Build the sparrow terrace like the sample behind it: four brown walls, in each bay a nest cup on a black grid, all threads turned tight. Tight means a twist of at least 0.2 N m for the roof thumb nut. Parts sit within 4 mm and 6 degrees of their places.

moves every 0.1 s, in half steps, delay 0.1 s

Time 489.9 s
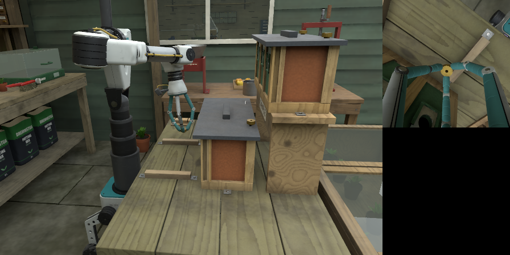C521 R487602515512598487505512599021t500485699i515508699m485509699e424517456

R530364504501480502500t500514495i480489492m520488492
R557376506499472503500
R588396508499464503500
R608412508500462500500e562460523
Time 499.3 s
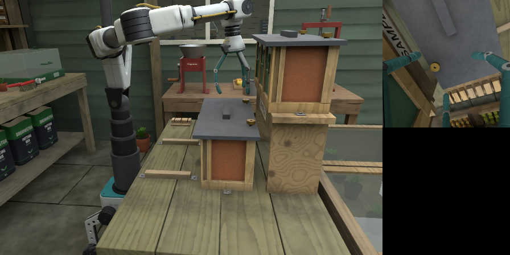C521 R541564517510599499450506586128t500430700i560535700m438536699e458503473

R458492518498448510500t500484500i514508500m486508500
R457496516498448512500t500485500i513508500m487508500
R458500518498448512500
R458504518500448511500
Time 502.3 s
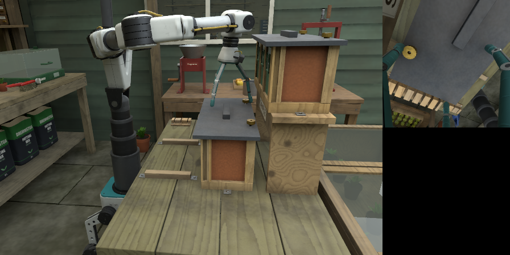C521 R530574516493600501401493510175t500398697i583548700m416549700e458508472

R460496502t500506502
R463496520t500507503
R472496536t500508503
R487496547t500509503
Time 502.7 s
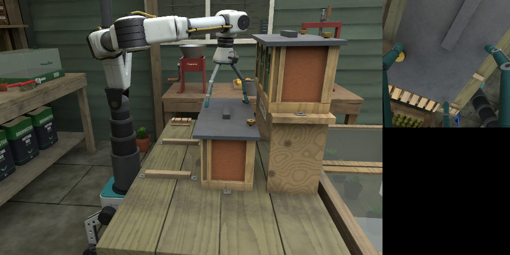C521 R525574514493600501401493512175t500398698i583548700m416549700e453508469

R503496553t500507502
R521498550t500504501
R533500532t500497499
R535498507t500494499
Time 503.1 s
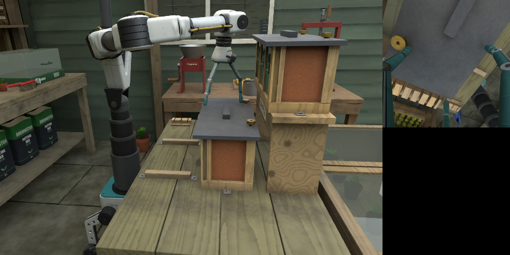C521 R525574520493600501401493512174t500413702i583548700m416549700e456508471

R531498487500498500500t500491498
R522498469t500491497
R509500459t500490497
R492500456t500492497e472498481
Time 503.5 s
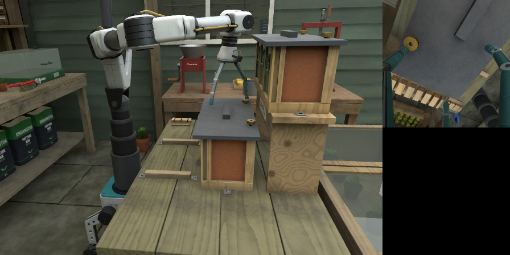C521 R530574520493600501401493509175t500404700i583548700m416549700e459508473

R473498463
R464496483t500502501
R461496501t500504502
R467498520t500506502
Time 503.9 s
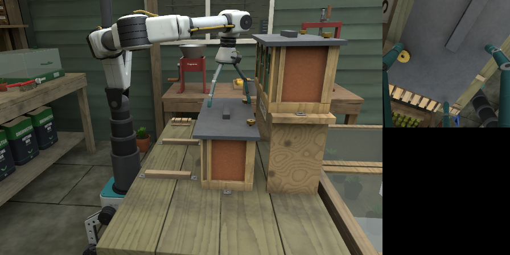C521 R527574514493600501401493511175t500396697i583548700m416549700e455507470

R474498535t500508503
R487496547t500510503
R502496551
R521496550t500506502
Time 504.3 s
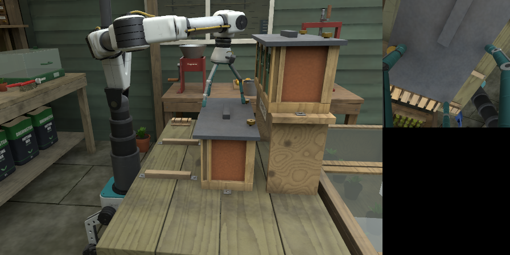C521 R524574516494600500401494515175t500406700i583548700m416549700e453507469

R534498533
R538498508t500495499
R534498488t500491497
R524498470t500490497
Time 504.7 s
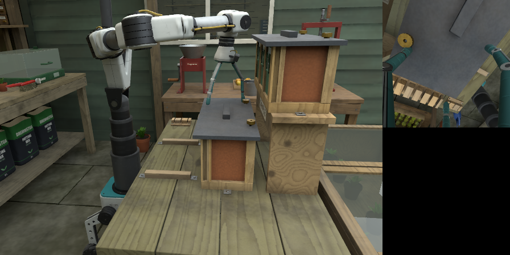C521 R528574522493600500401493511175t500411702i583548700m416549700e458507472

R511498459t500489496
R493498453t500490496
R476498460t500497499
R464498481t500502501
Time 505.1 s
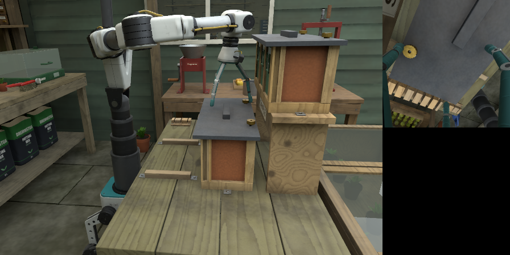C521 R530574516493600501401493510175t500397697i583548700m416549700e458508472

R461498501t500504502
R467496520t500505502
R476496534t500507503
R489496546t500509503
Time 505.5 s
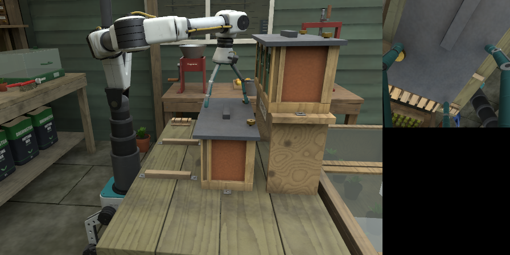C521 R525574514493600500401493512175t500398697i583548700m416549700e453508469

R505496552t500508503
R521496550t500506502
R535500535
R538500508t500495498e522496517
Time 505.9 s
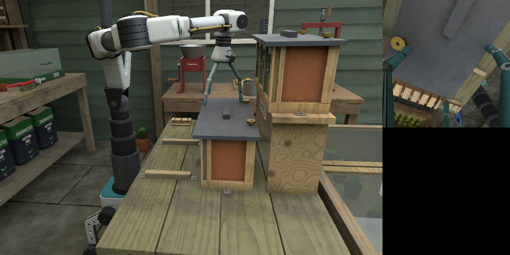C521 R525574520493600500401493513175t500413702i583548700m416549700e456508470

R534500488t500491497
R522498469t500490497
R511498459t500489497
R496500454t500490497
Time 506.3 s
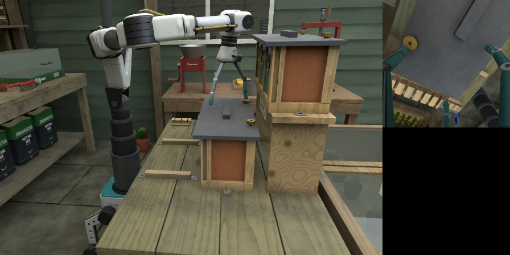C521 R530574520493600501401493509175t500405700i583548700m416549700e459507473

R478500459t500498499
R465498480t500502500
R461496501t500504501
R466496521t500505502
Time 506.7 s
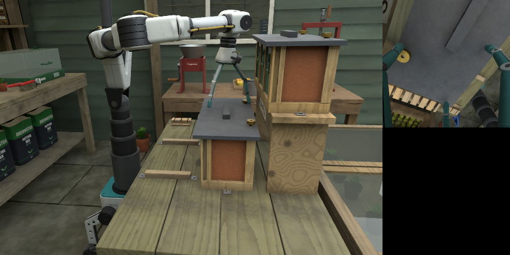C521 R527574513493600501401493511175t500398697i583548700m416549700e455508470

R475496537t500507503
R489496546t500508503
R503496553t500507503
R502496556t500505502
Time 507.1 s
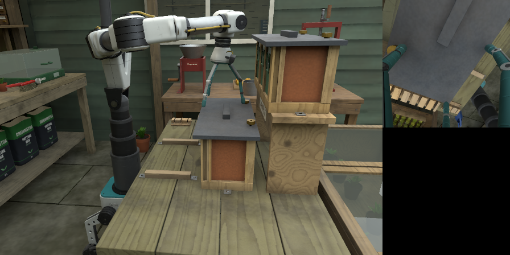C521 R523574516494600500401494515175t500406700i583548700m416549700e453508469

R498500546t500498499
hold
R490498513t500497499
hold
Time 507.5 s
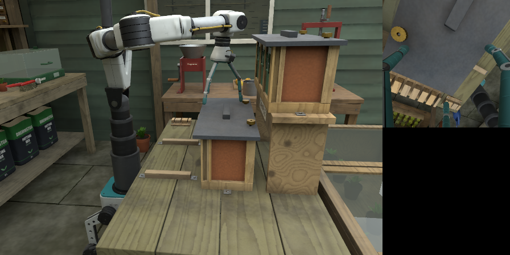C521 R524574523493600500401493511175t500406700i583548700m416549700e457507471

hold
Rt500499500
hold
R500496500
R504498494
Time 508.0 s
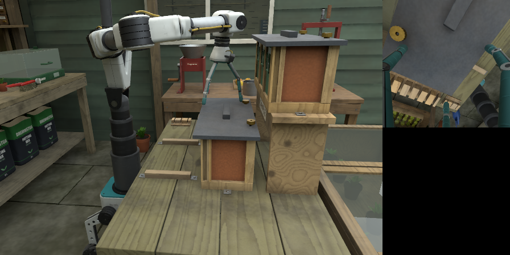C521 R523574523493600501401493511175t500403700i583548700m416549700e456508471

R512498488
R522498491
R530498494
R532496493
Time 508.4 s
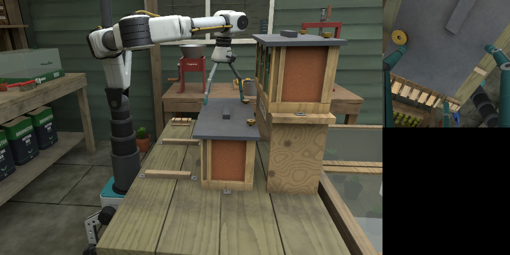C521 R525574521493600501401493511175t500404700i583548700m416549700e457508471

R532498484
R523498473t500495498
R512498462
R495498459t500496498
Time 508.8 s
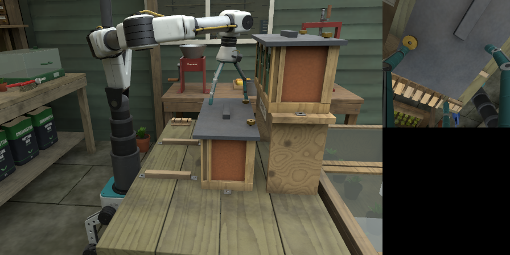C521 R530574521493600501401493509175t500405700i583548700m416549700e459508473

R478498464
R467496479e467498479
R463496494t500504502
R464496513t500506502
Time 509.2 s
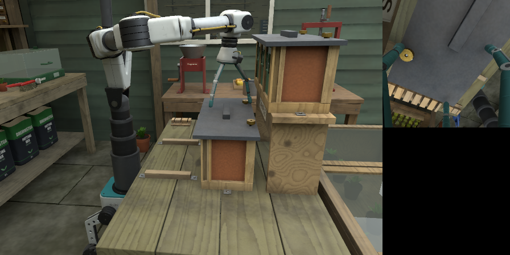C521 R529574514493600501401493511175t500398697i583548700m416549700e456508470

R470496526t500507503
R480496539t500509503
R493496549t500508503
R511498550t500506502
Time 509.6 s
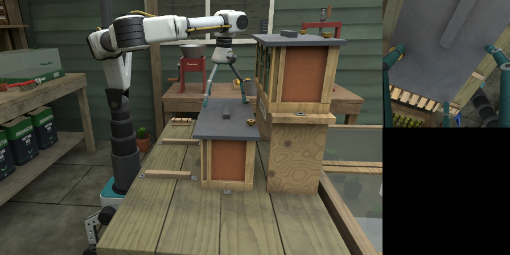C521 R524574514493600500401494514175t500402699i583548700m416549700e453507469

R526500541
R533500521t500497499
R535498500t500494498
R530498483t500493498
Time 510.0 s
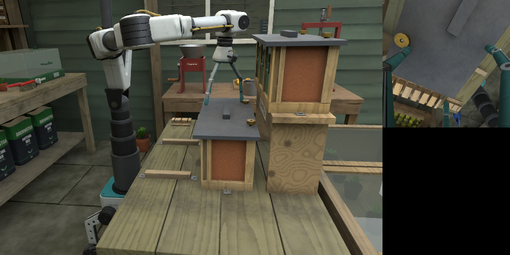C521 R526574521493600500401493512175t500411702i583548700m416549700e458507472

R522498471t500492498
R518498471t500491497
R514498477t500494498
R508498488
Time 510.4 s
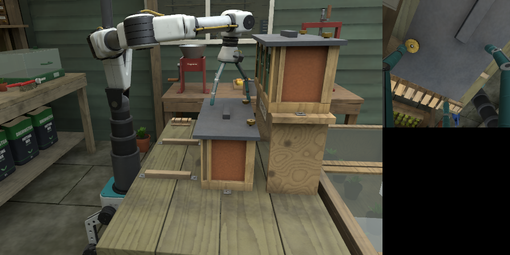C521 R531574519493600501401493509175t500402699i583548700m416549700e459507473

Rt500501500
Rt500503501
hold
hold
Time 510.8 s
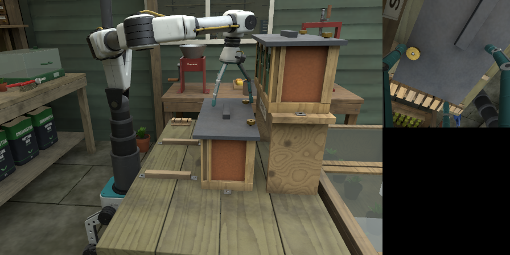C521 R532574517493600501401493511175t500402699i583548700m416549700e459507473

hold
R496472502
R495450493
R486434462
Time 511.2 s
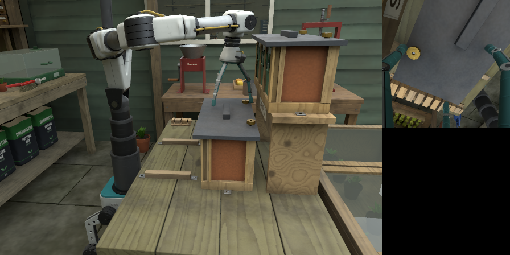C521 R532574517493600501401493511175t500403700i583548700m416549700e459507473

R476434423
R465450387e438490461
R460466367
R457484360
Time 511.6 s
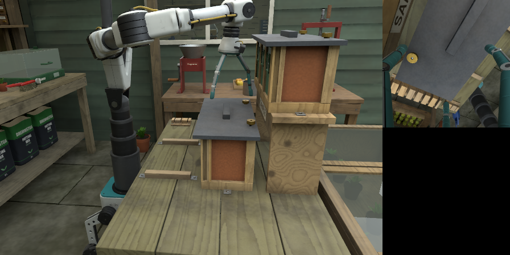C521 R529564508493600501401493511175t500403700i583548700m416549700e454505470

R456494358
R456506356
R456514358
R458528361
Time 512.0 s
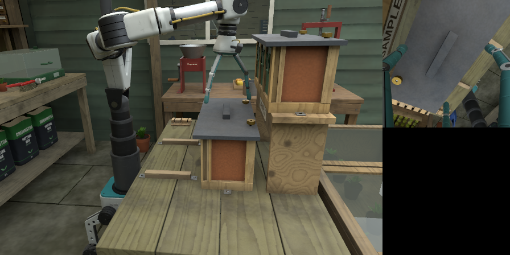C521 R523563485493600501401493511175t500403700i583548700m416549700e443506463

R461540373
R471552406
R479554441e474516489
R489540474
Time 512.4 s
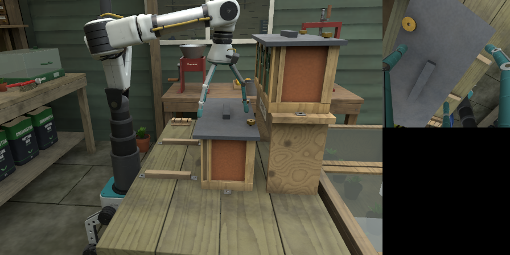C521 R517569464493600501401493511175t500403700i583548700m416549700e434510459

hold
hold
hold
hold
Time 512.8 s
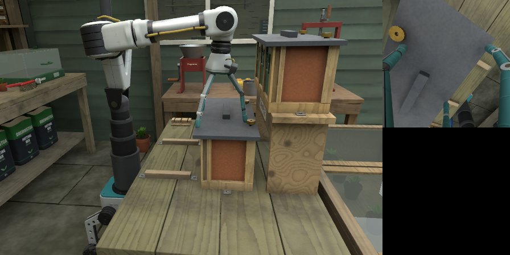C521 R516574461493600501401493511175t500403700i583548700m416549700e432511459

hold
R505496496
R513496490
R524498490
R533498495
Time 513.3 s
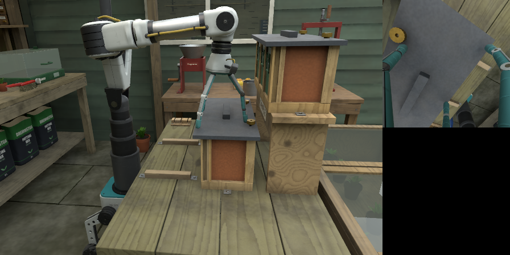C521 R517574460493600501401493511175t500403700i583548700m416549700e433511459

R534498492
R532498482
R522498469t500495498
R509498459t500494498
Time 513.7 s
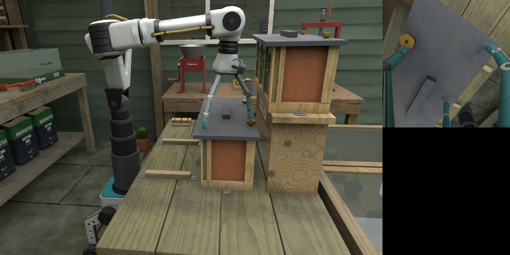C521 R522574459493600501401493510175t500408701i583548700m416549700e438510461

R489498459
R472498466t500501500
R462496483t500503501
R459496500t500506502
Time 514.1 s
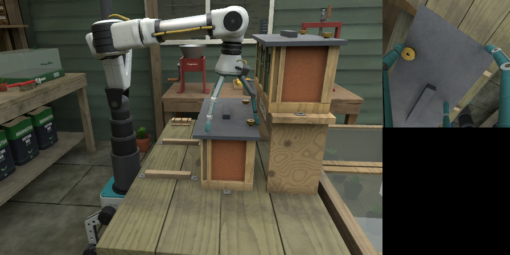C521 R523574453493600501401493510175t500398697i583548700m416549700e438511461

R465496519t500508503
R471496534t500510504
R487494547t500510504
R505494552t500508503
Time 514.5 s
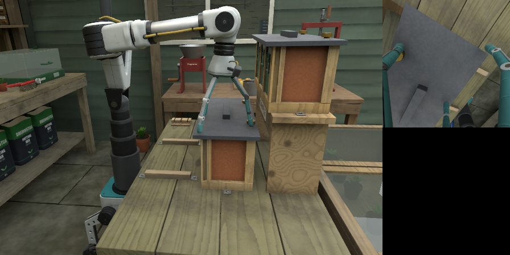C521 R517574452494600500401494513175t500400698i583548700m416549700e433511459

R522496547t500504501
R534496529t500498499
R535496505t500494498
R534496488t500491497
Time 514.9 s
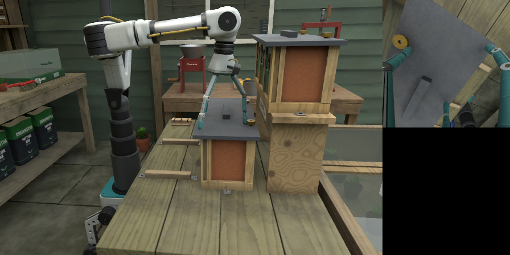C521 R519574459493600500401493512174t500414703i583548700m416549700e435511460

R522498471t500489497
R509498459t500488496
R489498455t500489496
R473498463
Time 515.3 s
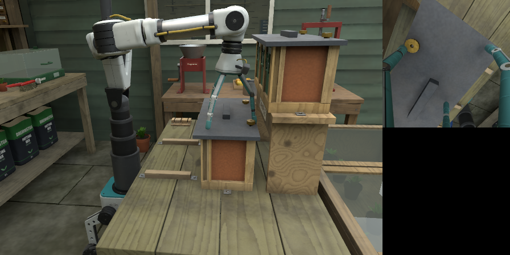C521 R524574457493600501401492509175t500402699i583548700m416549700e440511461

R462498483t500501501
R461496501t500504502
R466496521t500506502
R473496533t500509503
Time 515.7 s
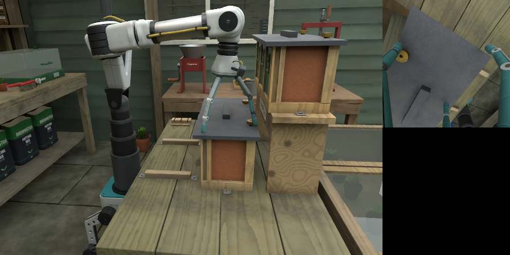C521 R520574452493600501401493511175t500395696i583548700m416549700e435511459

R489494546t500510503
R505494552t500508503
R523496549t500506502e529490512
R536498533t500499500
